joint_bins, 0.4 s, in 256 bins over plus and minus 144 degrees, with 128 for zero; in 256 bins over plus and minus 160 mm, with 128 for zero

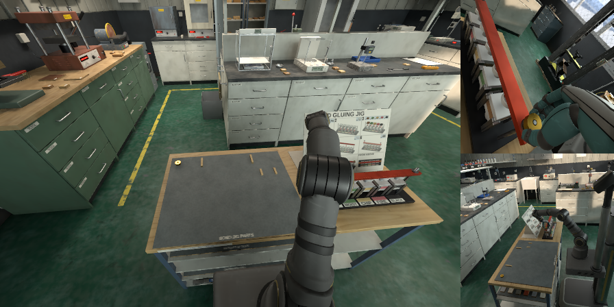R joints 15 32 -13 74 -23 95 125, 408 -258 141, 1 0 -100, -87 -49 -1, 20, tips 12 22 104, 19 55 105, 3 55 105. Torso joints 373. Base. Camera 24 150 632, 74 -8 -67, -10 -99 0

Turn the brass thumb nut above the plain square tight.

129 131 127 124 131 132 133 16 128 127 128 128 128 128 128 128 128 128 128 128 128
